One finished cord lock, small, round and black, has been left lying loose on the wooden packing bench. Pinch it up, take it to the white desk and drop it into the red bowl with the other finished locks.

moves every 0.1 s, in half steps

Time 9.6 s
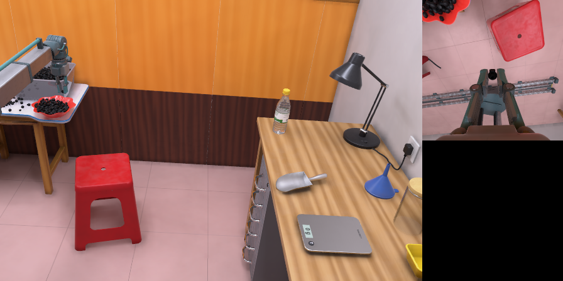C531 R339712709501600500599500485015e334657684

B497506509
hold
hold
hold
hold
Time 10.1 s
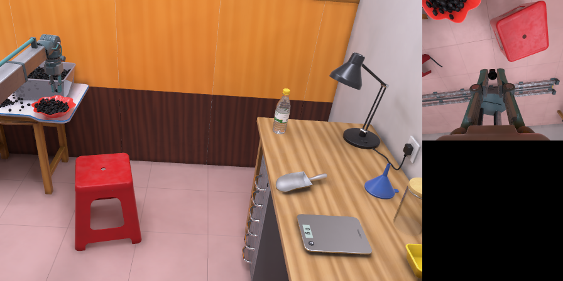C531 R334712709500600500599500487015e330657685

hold
hold
R491510518
R482522541500498500500
R469536568500496500500
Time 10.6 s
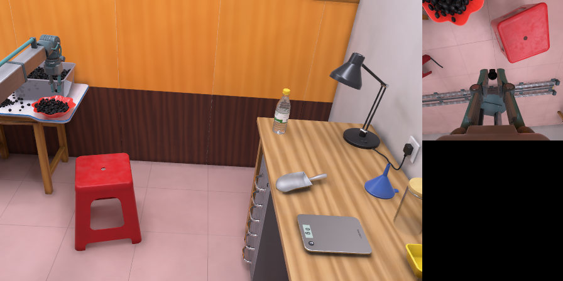C531 R333714713500600500599500487015e329658687

R460548586
R453558603500496500500
R448566613500496500500
R444572617500494500500
R444580617500494500500
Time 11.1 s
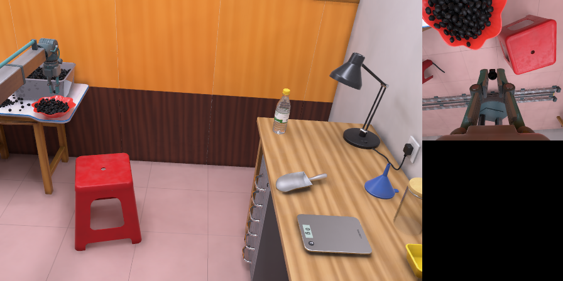C531 R323726733500600500600500490015e321668706

R446586613500494500500
R448594609500494500500
R455598598
R459598588502496500500
R466590572502496500500
